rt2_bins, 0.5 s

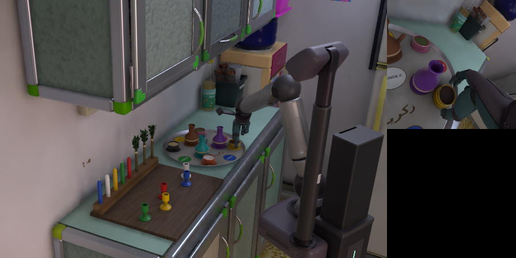R 581 -115 36, -1 3 -100, 77 -64 -2, 65, tips 15 7 124, 24 86 125, 6 86 125, -10 40 65, -22 40 58. Base. Camera -867 1236 976, 72 -55 -41, -60 -80 3

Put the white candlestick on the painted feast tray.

0 105 187 162 126 128 113 86 128 130 128 128 126 128 128 127 128 128 128 129 128 128 129 128 128 128
